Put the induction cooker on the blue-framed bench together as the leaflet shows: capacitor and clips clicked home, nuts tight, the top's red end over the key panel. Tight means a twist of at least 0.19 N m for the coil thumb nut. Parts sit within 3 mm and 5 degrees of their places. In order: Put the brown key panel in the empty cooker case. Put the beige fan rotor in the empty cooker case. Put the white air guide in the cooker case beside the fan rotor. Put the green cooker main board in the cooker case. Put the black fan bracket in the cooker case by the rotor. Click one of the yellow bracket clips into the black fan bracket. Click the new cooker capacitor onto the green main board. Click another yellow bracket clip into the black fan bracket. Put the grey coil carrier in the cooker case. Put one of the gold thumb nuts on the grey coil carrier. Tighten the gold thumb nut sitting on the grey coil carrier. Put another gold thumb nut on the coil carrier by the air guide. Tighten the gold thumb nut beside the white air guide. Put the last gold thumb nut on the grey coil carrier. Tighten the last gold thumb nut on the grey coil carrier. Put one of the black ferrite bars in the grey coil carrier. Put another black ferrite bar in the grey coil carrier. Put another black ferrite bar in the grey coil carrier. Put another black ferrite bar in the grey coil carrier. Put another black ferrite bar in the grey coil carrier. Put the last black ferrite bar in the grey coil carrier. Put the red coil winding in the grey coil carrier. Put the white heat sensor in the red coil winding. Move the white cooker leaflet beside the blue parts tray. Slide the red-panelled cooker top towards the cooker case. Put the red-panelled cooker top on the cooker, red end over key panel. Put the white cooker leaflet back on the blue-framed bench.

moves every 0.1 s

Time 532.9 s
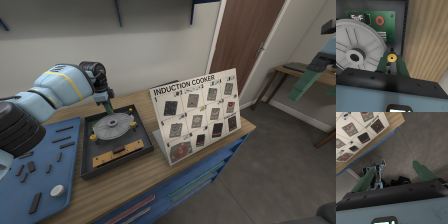C541 R595540309500600501599500512110e627492239 L426596362501600500485500599024e415545285

L500499500500553500500
L500499500500553500500
L500499500500553499500
L500499500500553499500
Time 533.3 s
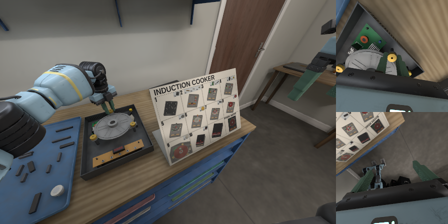C541 R595540309500600501599500512110e627492239 L426596362502600500560499580024e415544285

L500499500500553500500
L500499500501553500500
L500499500501549500500
L500499500500531500500
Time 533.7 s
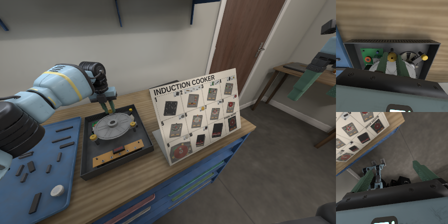C541 R595540309500600501599500512110e627492239 L426596362501600501599499516024e414544285

hold
hold
hold
L500499500500478500510
